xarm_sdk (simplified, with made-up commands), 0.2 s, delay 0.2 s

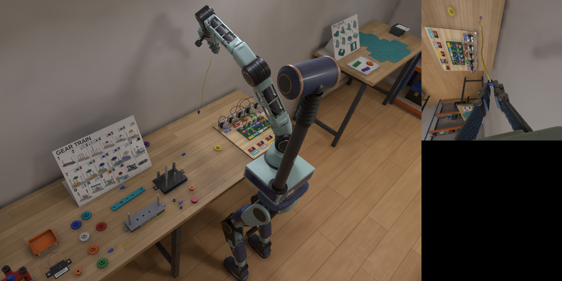R 598 -35 533, 21 -51 -83, 92 38 0, 11. Base. Camera -488 1027 1384, 49 -51 -71, -65 -76 9
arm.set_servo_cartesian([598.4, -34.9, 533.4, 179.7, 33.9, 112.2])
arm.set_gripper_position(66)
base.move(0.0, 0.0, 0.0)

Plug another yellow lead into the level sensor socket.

arm.set_servo_cartesian([598.2, -34.6, 532.4, 179.8, 33.9, 112.4])
arm.set_gripper_position(0)
base.move(-0.1, 0.1, 0.0)
